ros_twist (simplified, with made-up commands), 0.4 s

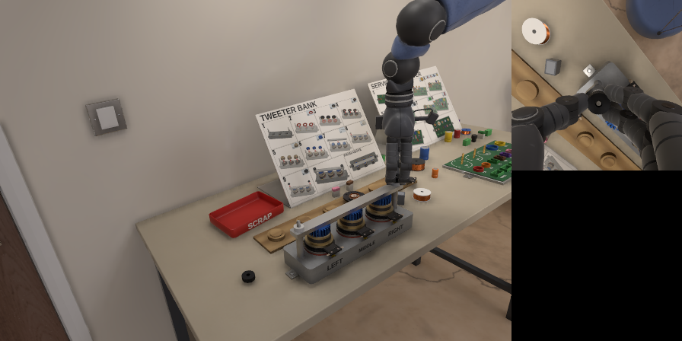R 663 -151 995, -1 0 -100, -55 83 0, 16, tips 0 -20 176, 15 18 177, -15 18 177. Base. Camera 296 594 1382, 71 -58 -40, -66 -74 -11

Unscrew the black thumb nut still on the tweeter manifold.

twist: {linear: {x: 0.000, y: 0.005, z: 0.000}, angular: {x: 0.01, y: 0.00, z: 1.83}}
gripper: {position: 0.002}
thumb: {thumb_x: 0.000, thumb_y: -0.002, thumb_z: 0.002}
index: {index_x: 0.000, index_y: 0.000, index_z: 0.000}
middle: {middle_x: 0.000, middle_y: 0.003, middle_z: 0.002}
cmd_vel: {linear: {x: 0.000, y: 0.000}, angular: {z: 0.000}}
